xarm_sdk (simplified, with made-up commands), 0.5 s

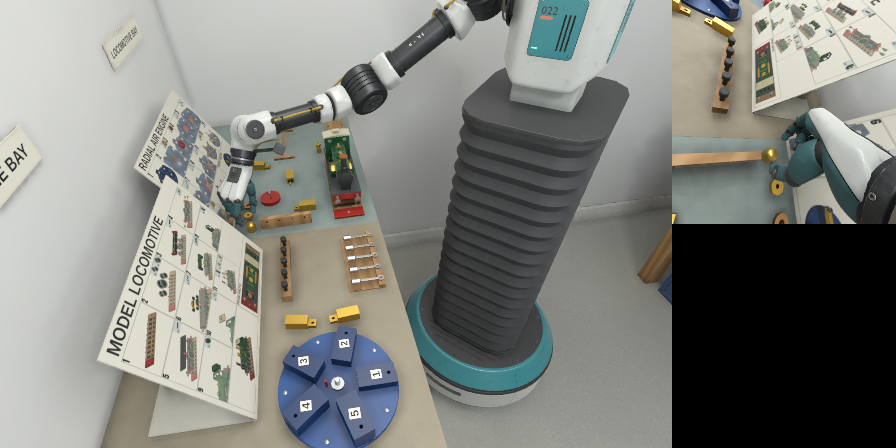R 539 -529 904, 0 0 -100, 97 26 0, 26, tips 15 19 125, 15 75 125, 6 43 75, -10 40 66, -21 39 59. Base. Camera 965 166 1553, -55 -49 -67, -61 79 -8
arm.set_servo_cartesian([539.2, -528.6, 903.9, -179.9, 0.1, 105.0])
arm.set_gripper_position(228)
arm.move_thumb(14.9, 18.6, 124.5)
arm.move_index(15.2, 75.1, 125.2)
arm.move_middle(6.1, 43.5, 74.7)
arm.move_ring(-9.6, 40.0, 65.7)
arm.move_little(-21.5, 39.0, 59.3)
base.move(0.0, 0.0, 0.0)

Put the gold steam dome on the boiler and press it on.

arm.set_servo_cartesian([538.2, -529.3, 869.9, -179.8, -0.1, 104.5])
arm.set_gripper_position(227)
arm.move_thumb(15.5, 18.9, 124.6)
arm.move_index(15.2, 75.3, 125.2)
arm.move_middle(6.1, 43.5, 74.8)
arm.move_ring(-9.6, 40.0, 65.6)
arm.move_little(-21.3, 39.0, 59.1)
base.move(0.1, 0.0, 0.0)
